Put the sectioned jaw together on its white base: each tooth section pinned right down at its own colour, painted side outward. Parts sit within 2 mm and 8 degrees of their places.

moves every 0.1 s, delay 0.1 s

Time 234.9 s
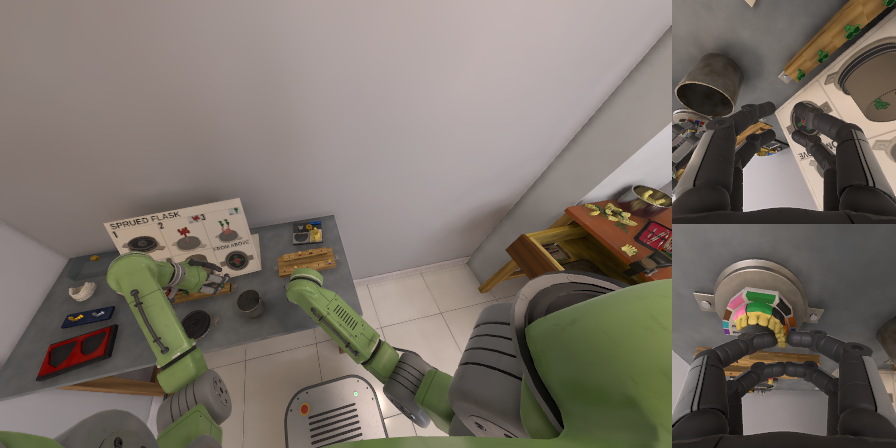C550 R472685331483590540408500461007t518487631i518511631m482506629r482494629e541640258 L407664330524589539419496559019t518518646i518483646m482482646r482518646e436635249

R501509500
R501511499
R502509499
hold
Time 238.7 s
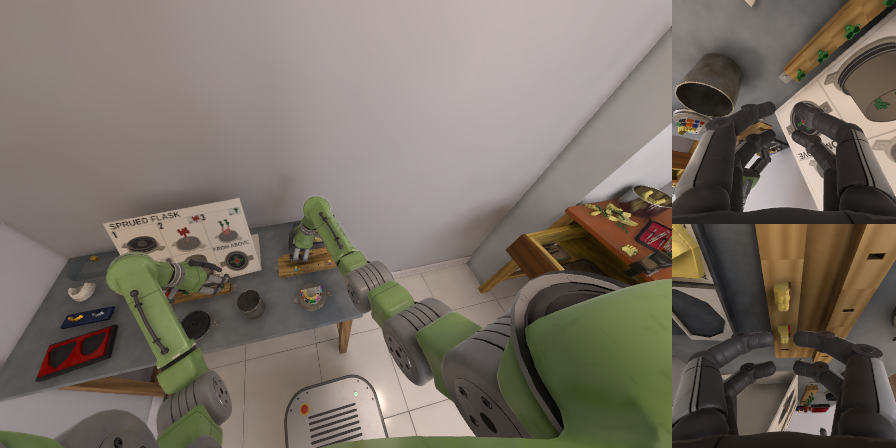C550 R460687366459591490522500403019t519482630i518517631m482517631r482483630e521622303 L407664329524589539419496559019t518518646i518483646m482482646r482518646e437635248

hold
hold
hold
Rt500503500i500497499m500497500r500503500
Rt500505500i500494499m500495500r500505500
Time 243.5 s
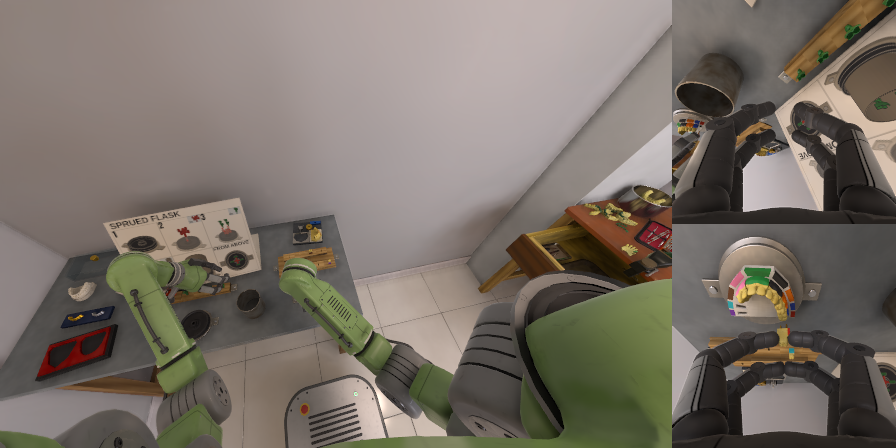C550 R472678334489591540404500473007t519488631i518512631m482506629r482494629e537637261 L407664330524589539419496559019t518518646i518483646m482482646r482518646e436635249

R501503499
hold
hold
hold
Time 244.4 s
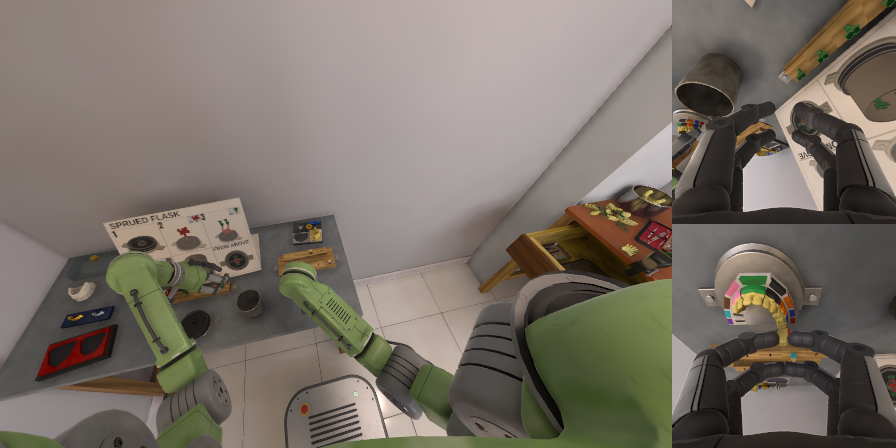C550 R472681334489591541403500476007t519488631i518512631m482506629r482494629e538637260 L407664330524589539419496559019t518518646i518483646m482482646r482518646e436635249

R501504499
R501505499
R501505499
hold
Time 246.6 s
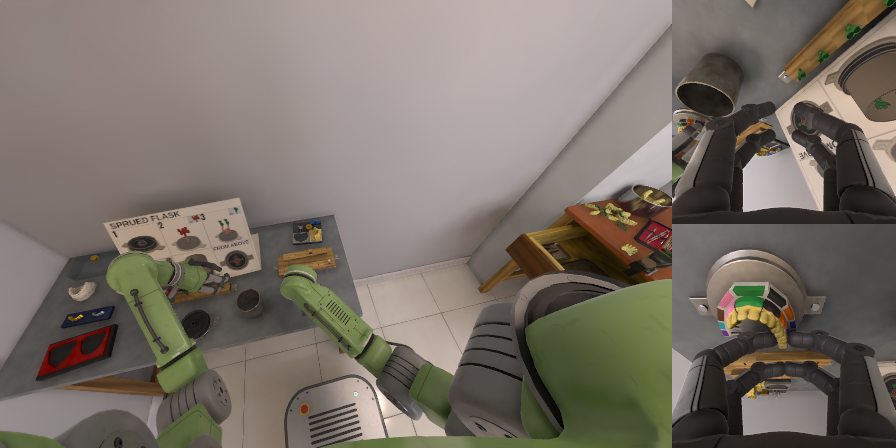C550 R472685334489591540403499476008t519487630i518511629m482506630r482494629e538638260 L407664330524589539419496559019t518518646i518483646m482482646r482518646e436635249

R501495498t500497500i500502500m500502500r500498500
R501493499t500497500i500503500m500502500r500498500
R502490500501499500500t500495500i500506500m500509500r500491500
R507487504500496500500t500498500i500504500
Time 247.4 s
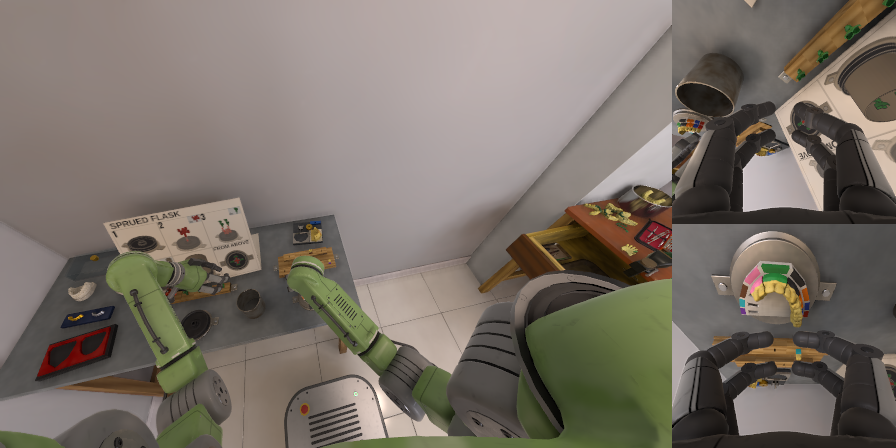C550 R476678338486590540406500467019t519483630i518517630m482516630r482484630e540637260 L407664330524589539419496559019t518518646i518483646m482482646r482518646e436635249

R544495531501485500500
R546495531502485500500
R547493528502485500500
R548488524502486499500
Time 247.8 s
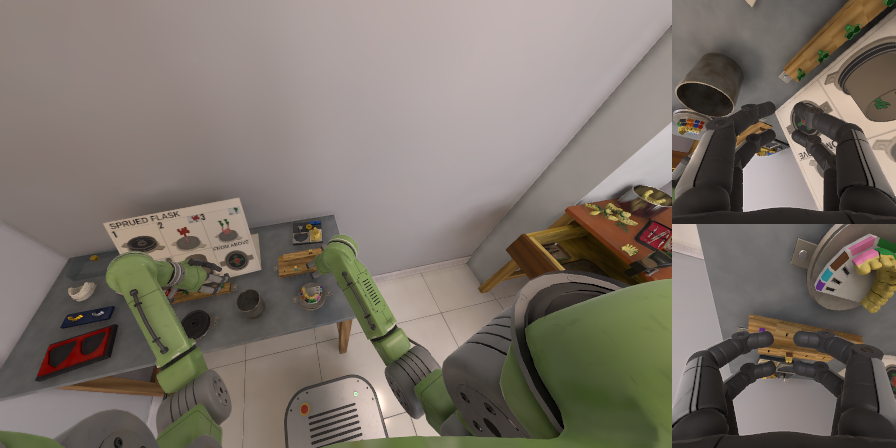C550 R492676350477590537415500448019t519483630i518517631m482517631r482483631e542638261 L407664330524589539419496559019t518518646i518483646m482482646r482518646e436635249

R548483520502486499500
R549480515501485499500 L506501502500502500500
R550480512501485499500 L514503506500505500500
R551480509501486499500 L525506513499508500500
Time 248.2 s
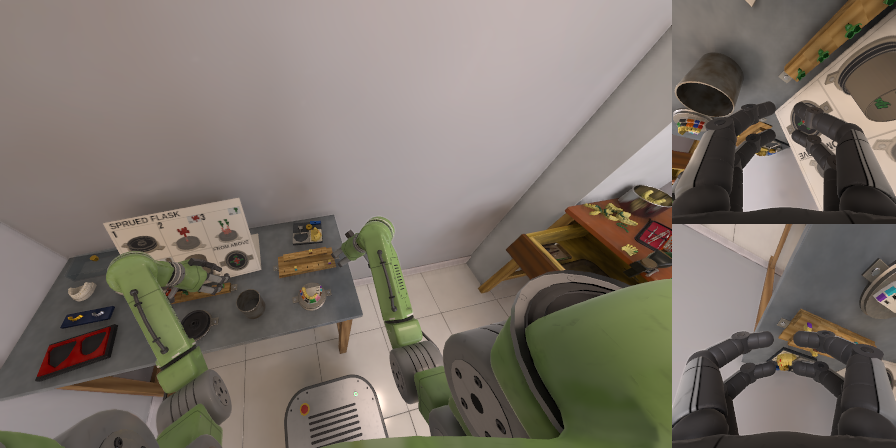C550 R512670359470589533427501431019t519483630i518517631m482517631r482483631e544636265 L408664330524589539420496559019t518518646i518483646m482482646r482518646e436635249

R551480506501486499500 L533508518499510500500
R547482503501485499500 L542510523499511501500
R542484501501486499500e512494518 L547511526500511501500e505500508
R531488500501488500500 L549512527500511500500e508499515
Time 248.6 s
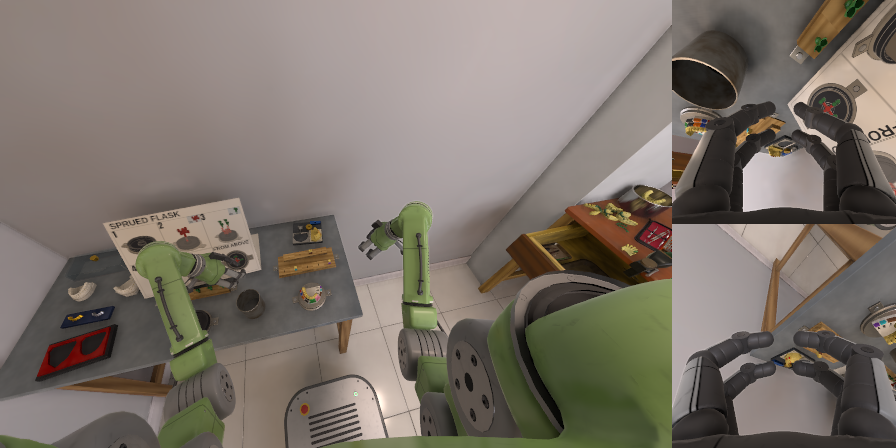C550 R532662362464589528443503418019t519483630i518517631m482517631r482483631e548633272 L420667337528590534428497569019t518518646i518483646m482482646r482518646e438635252

R520492500501491500500 L549511527500511500500e508498519
R510496499500495499500e503497506 L549508527499511500500e508497523
L549505527500511500500
L549501527500511499500
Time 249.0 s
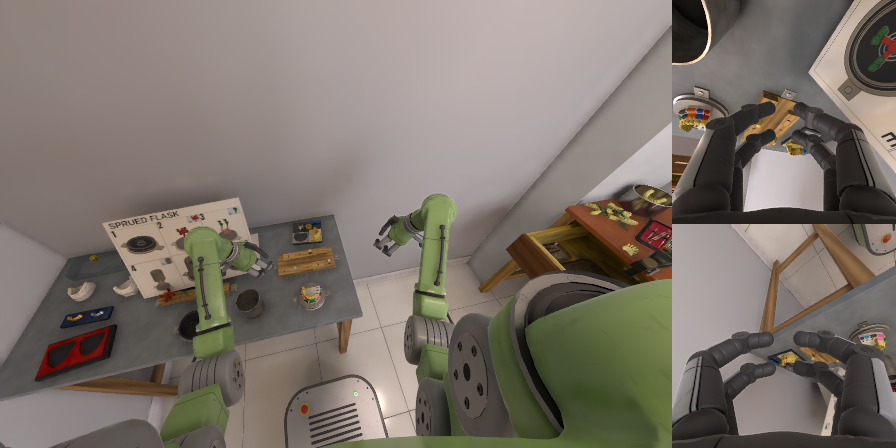C550 R541658362461589524455504411019t519483630i518517631m482517631r482483631e551631276 L440672349533590527440497580019t518518646i518483646m482482646r482518646e441634260

L548500526500511500500
L549500527500511500500
L549501527500511500500
L544504524499511500500
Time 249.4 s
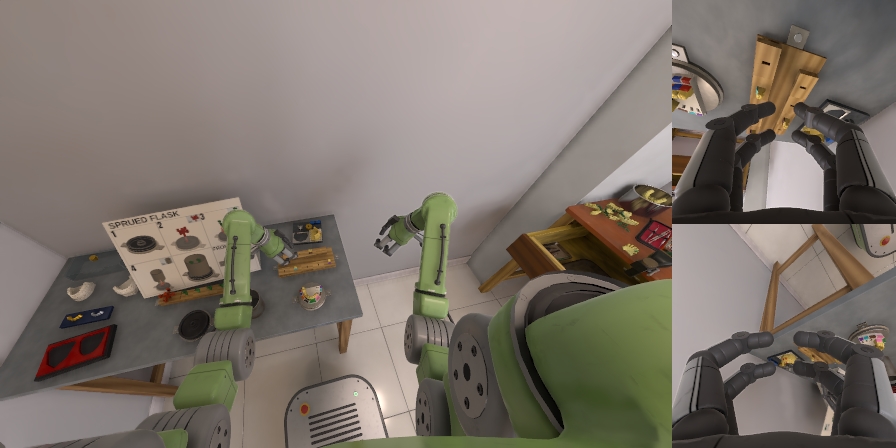C550 R541658362461589524455504411019t519483630i518517631m482517631r482483631e551631276 L460672360536591521454498589019t518518646i518483646m482482646r482518646e446630271

L538507521500511500500
L527510515500511499500
L517512509500510500500
L507514504500509500500
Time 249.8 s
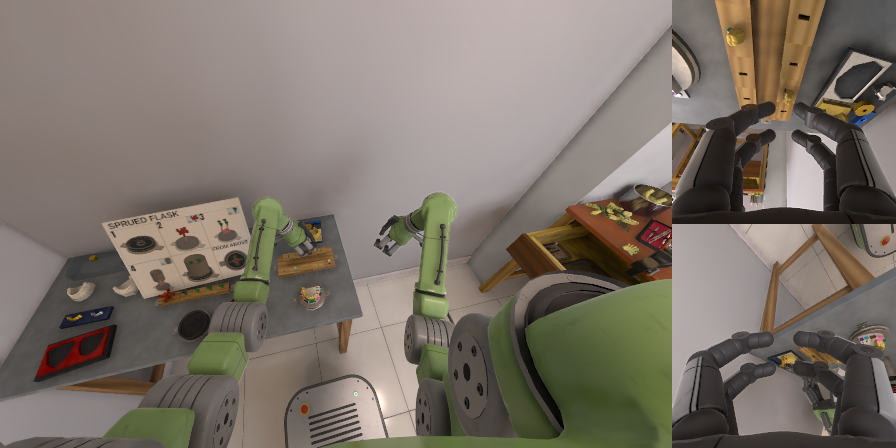C550 R541658361461589524455504411019t519483630i518517631m482517631r482483631e551631276 L476675369539591514468499595019t518518646i518483646m482482646r482518646e451624283

L502515501500507500500
L498512499
L498507498
L499503498
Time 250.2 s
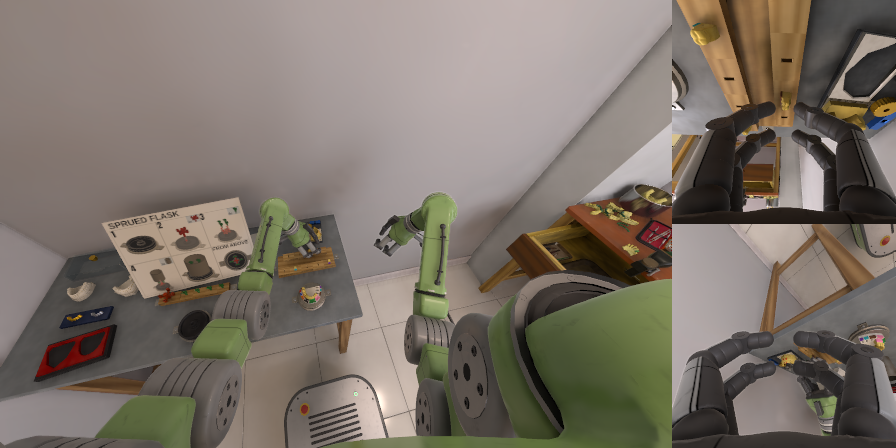C550 R541658361461589524455504411019t519483630i518517631m482517631r482483631e551631276 L479681370540591509478500598019t518518646i518483646m482482646r482518646e452621287

hold
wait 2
L499499499
R499499499
R498499499 L498499499
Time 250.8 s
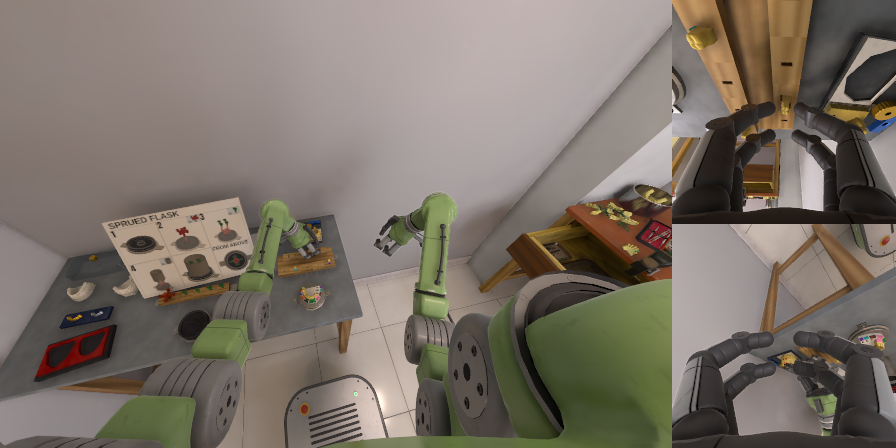C550 R541658361461589524455504411019t519483630i518517631m482517631r482483631e551631276 L479682370540591509478500597019t518518646i518483646m482482646r482518646e452622287

R498499498
R498499498
hold
hold
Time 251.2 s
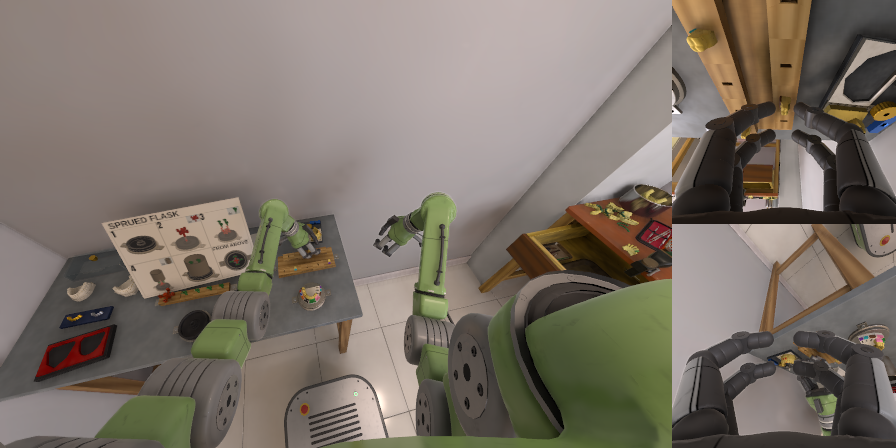C550 R540658361461589524455504411019t519483630i518517631m482517631r482483631e551631276 L478682370540591509478500597019t518518646i518483646m482482646r482518646e451622287

Lt500498500i500502500m500502500r500498500
Lt500495500i500504500m500504500r500496500
hold
Lt500495500i500504500m500504500r500496500
Lt500495500i500504500m500504500r500496500
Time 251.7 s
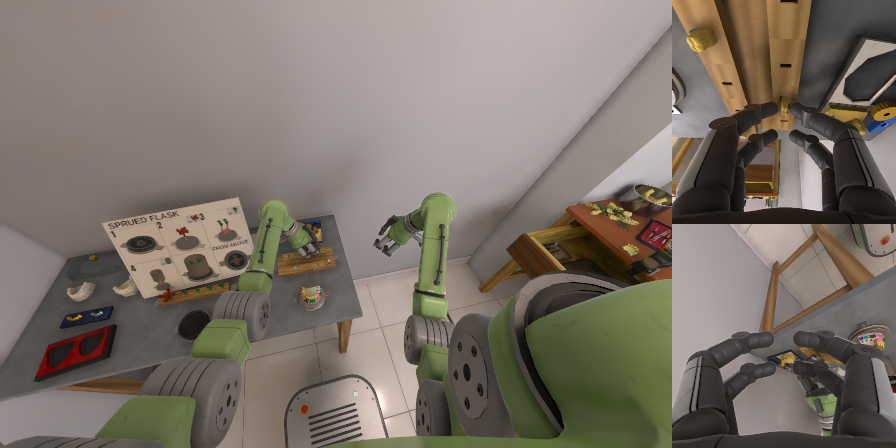C550 R540658361461589524455504411019t519483630i518517631m482517631r482483631e551631276 L478682370540591509478500597011t518513646i518486646m482486646r482514646e451622287

Lt500495500i500504500m500504500r500496500
Lt500495500i500504500m500504500r500496500
Lt500501500i500499500m500504500r500496500
Lm500504500r500496500
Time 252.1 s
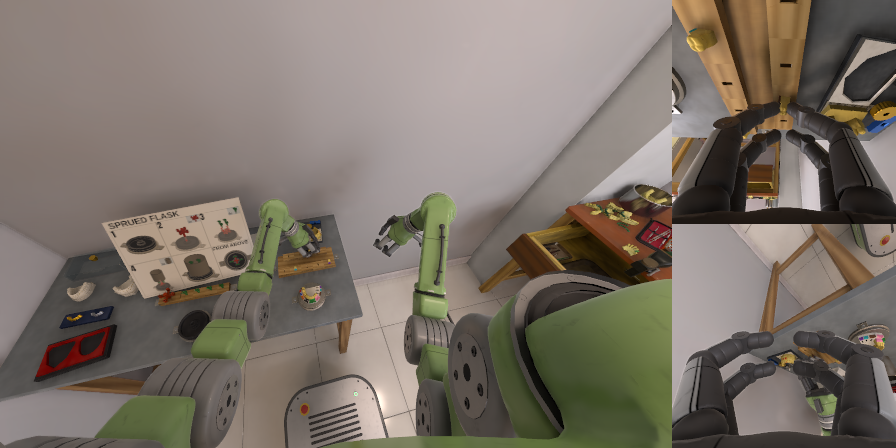C550 R540658361461589524455504411019t519483630i518517631m482517631r482483631e551631276 L478682370540591509478500597005t518509647i518488647m482490646r482510646e451622287

Lm500504500r500496500
Lt500498500i500501500m500501500r500499500
Lt500494498i500507498m500504498r500496498
Lt500491496i500512495m500509495r500491495
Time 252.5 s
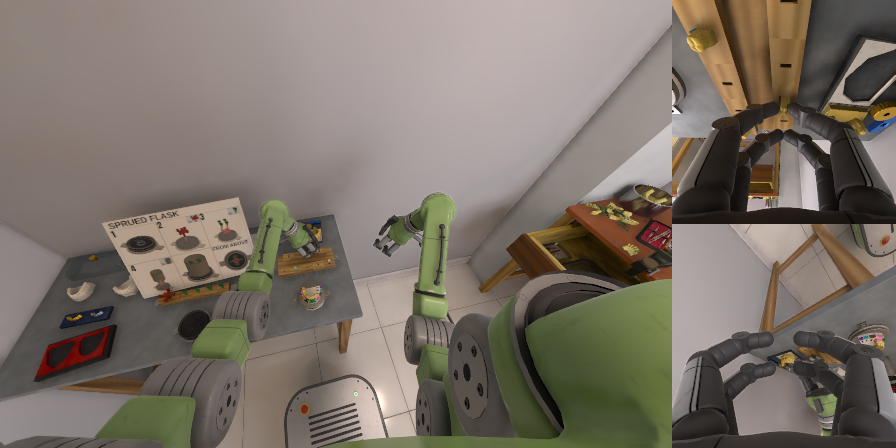C550 R540658361461589524455504411019t519483630i518517631m482517631r482483631e551631276 L478682370540591509478500597006t518510647i518488647m482493647r482507647e451622287

Lt500494498i500509497m500507497r500493497
Lt500494498
Li500508497
Lm500507497r500493497
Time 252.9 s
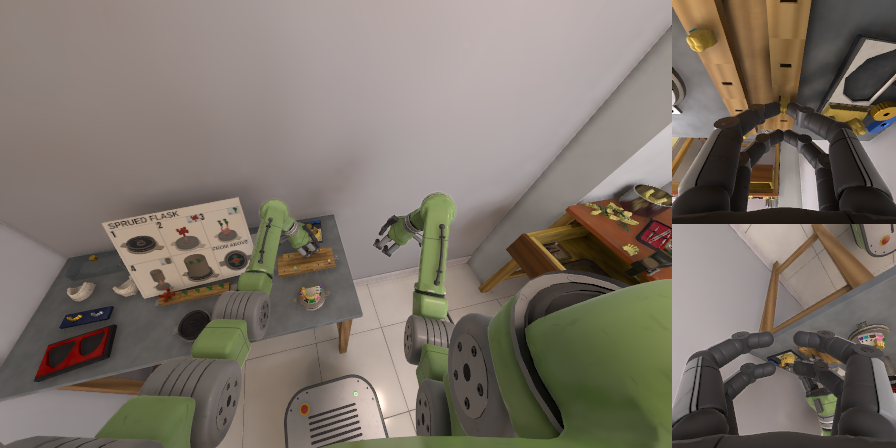C550 R540658361461589524455504411019t519483630i518517631m482517631r482483631e551631276 L478682370540591509478500597003t518509647i518489646m482494646r482506646e451622287

Li500509497
L499497498t500494497i500509496
L499494498m500508496r500492496
L499489499t500493497
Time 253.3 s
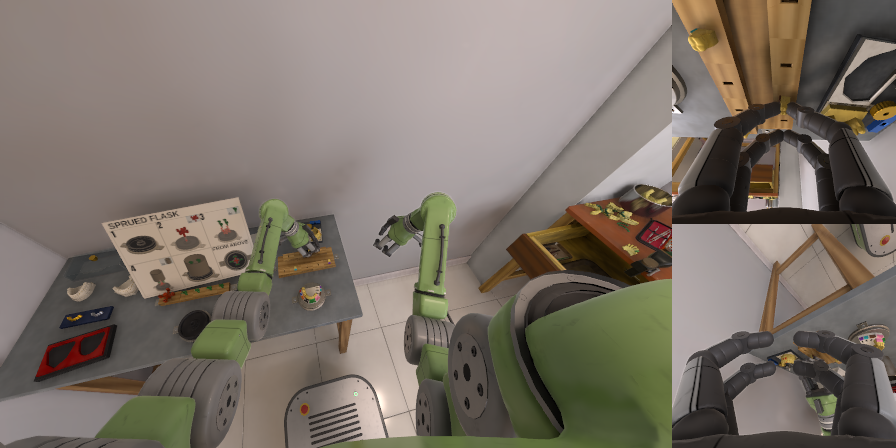C550 R540658361461589524455504411019t519483630i518517631m482517631r482483631e551631276 L478682370540591509478500597003t518509646i518489646m482494646r482506646e451622287

L500485498i500510496
L500481495500496500500
L501479490500491500500m500508496r500492496
L502480483500486500500i500511495m500509496r500491496
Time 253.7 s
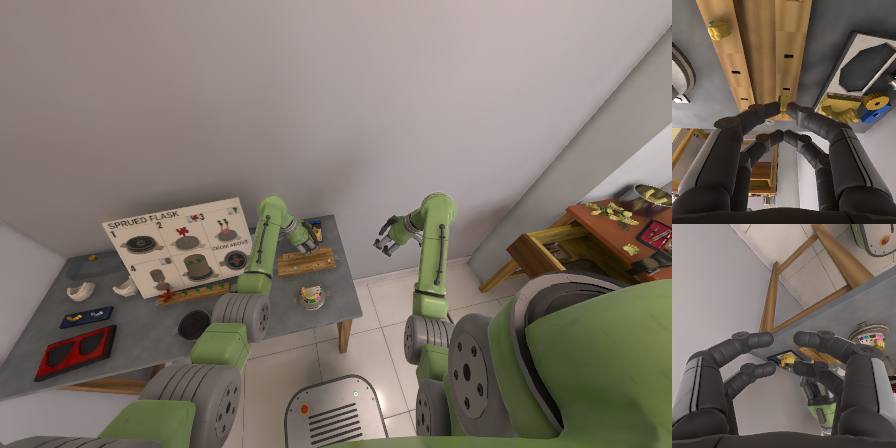C550 R540658361461589524455504411019t519483630i518517631m482517631r482483631e551631276 L478676369540591511474500597003t518509646i518489646m482494645r482506645e451622285

L504483477500482500500t500492497
L505488471500480499500
L505491468500480499500
L505496466499480500500
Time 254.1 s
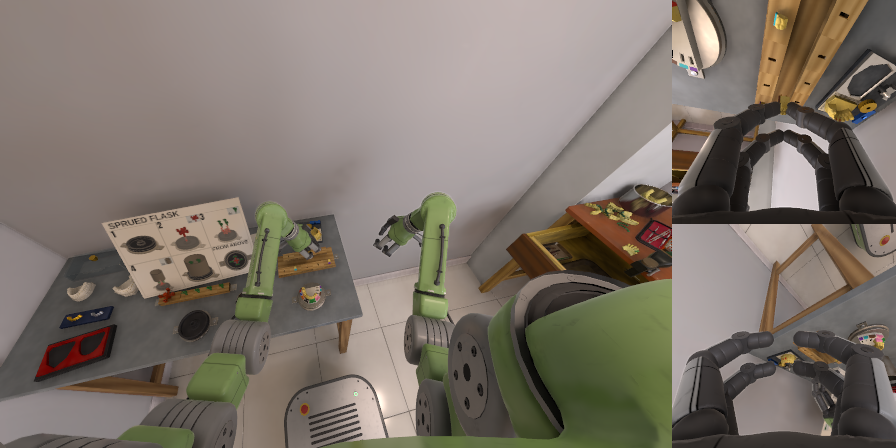C550 R540658361461589524455504411019t519483630i518517631m482517631r482483631e551631276 L480669360536591521450499587003t518508647i518490646m482494645r482506645e453628273

L505498466499480500500
L506499466500480500500
L506500467500481500500
L505500467500480500500
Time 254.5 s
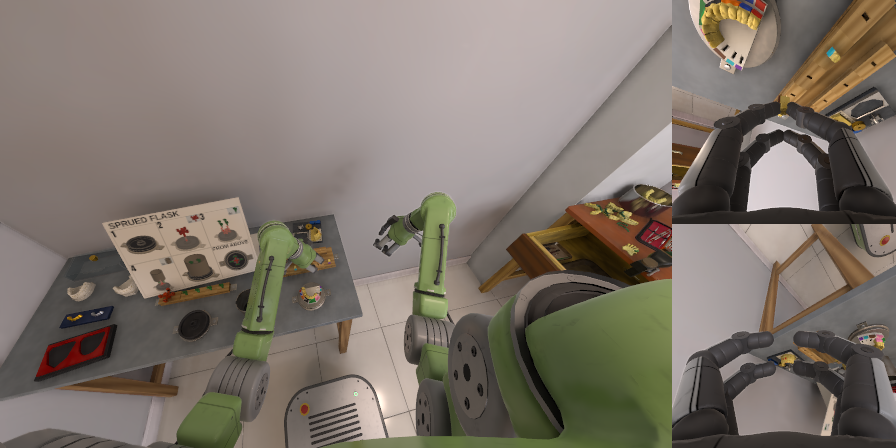C550 R540658362461589524455504411019t519483630i518517631m482517631r482483631e551631276 L482668347528591531428499569003t518508647i518490646m482494645r482506645e454634257

L505500467499480499500
L505502470500480499500
L505504474500480500500
L504507481500480500500
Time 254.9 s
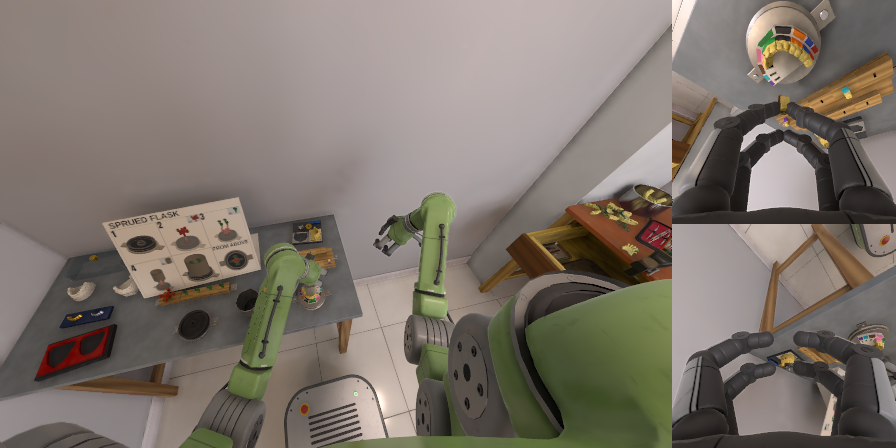C550 R540658362461589524455504411019t519483630i518517631m482517631r482483631e551631277 L484669335519591538411499546003t518508647i518490646m482494645r482506645e453637242

L502509487499481500500
L501511493499484500500
L501512497500488500500
L500510499500493500500
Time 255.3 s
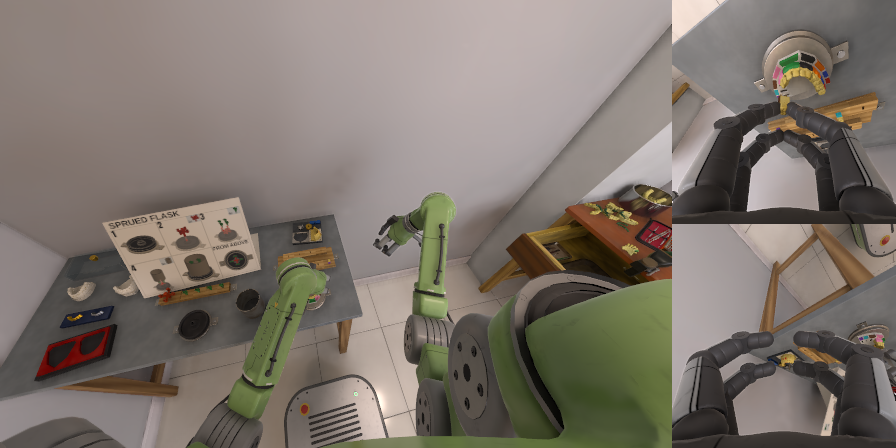C550 R540658362461589524455504411019t519483630i518517631m482517631r482483631e551631277 L485674331508591541402499520003t518508647i518490646m482494645r482506645e453638236

L499506499
L500502499
hold
hold
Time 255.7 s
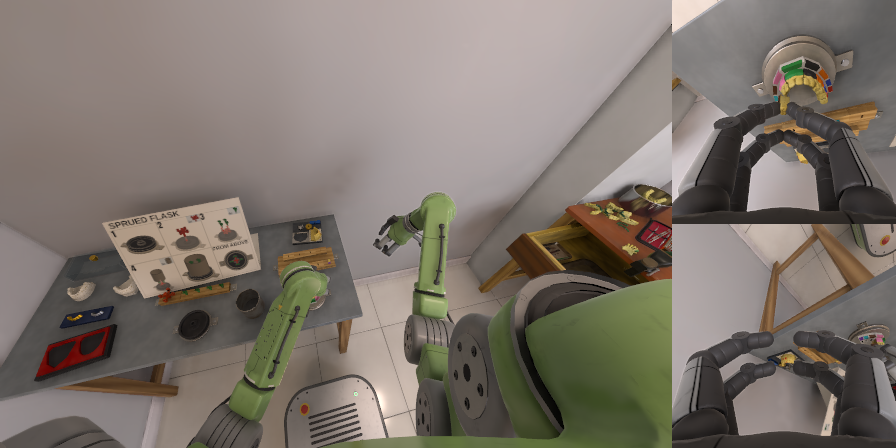C550 R540658362461589524455504411019t519483630i518517631m482517631r482483631e551631277 L485676331507591541402500518003t518508647i518490646m482494645r482506645e453638236

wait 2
L499500498
hold
L499501497
L499502498
L499504498
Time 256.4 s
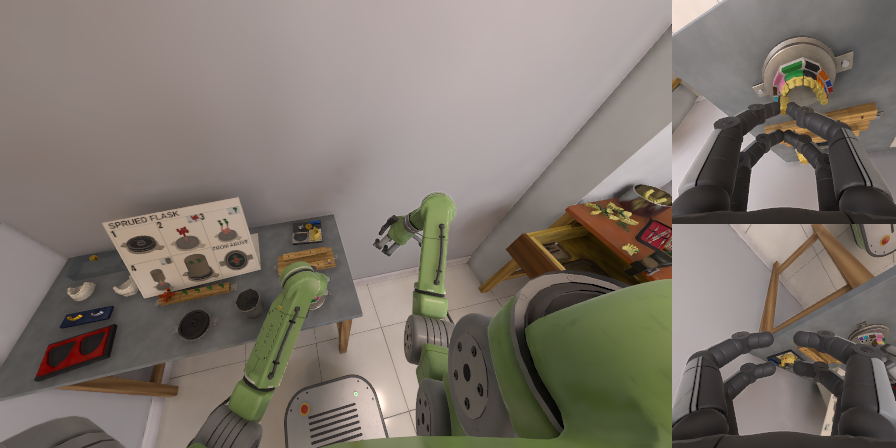C550 R540658362461589524455504411019t519483630i518517631m482517631r482483631e551631277 L485676330507591541402500518003t518508647i518490646m482494645r482506645e452638235

L499505499
L499506499
L499506499
L500507499
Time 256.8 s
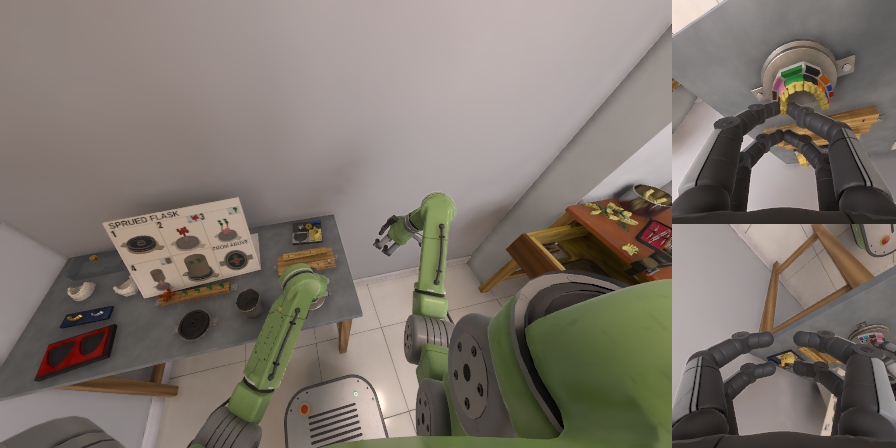C550 R540658362461589524455504411019t519483630i518517631m482517631r482483631e551631277 L485678330507591541402500518003t518508647i518490646m482494645r482506645e452639235

L500508499
L500508499
L499508498
L499508498
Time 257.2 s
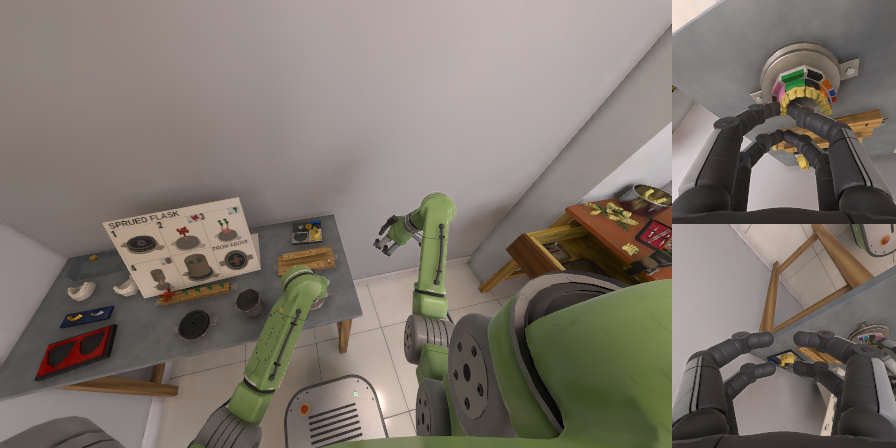C550 R540658362461589524455504411019t519483630i518517631m482517631r482483631e551631277 L485680331507591541402500518002t518508647i518490646m482494645r482506645e452639235

L499509498
L499509498
hold
hold
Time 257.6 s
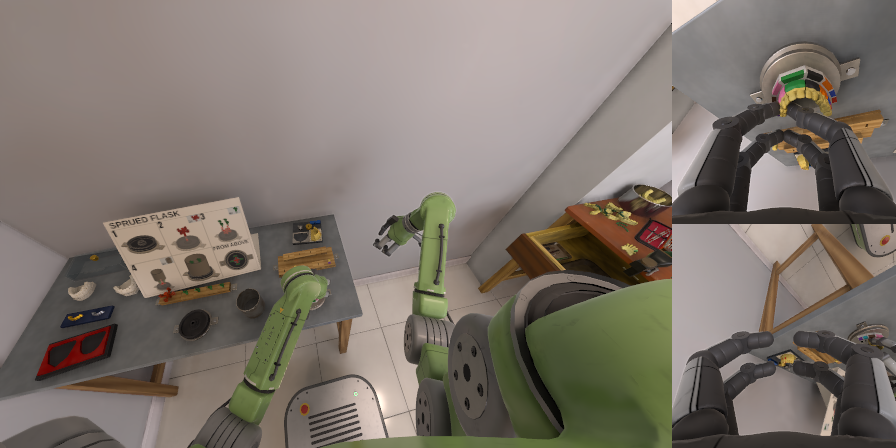C550 R540658362461589524455504411019t519483630i518517631m482517631r482483631e551631277 L485680331507591541402500518003t518508646i518489645m482494645r482506645e452639235

L499504498t500496498i500506498m500505498r500495498
L499500498t500501500i500501500m500501500r500499500
L499498498i500499500m500499500r500501500
L499496498t500502500i500499500m500498500r500502500
L500493498t500502500i500498500m500498500r500502500
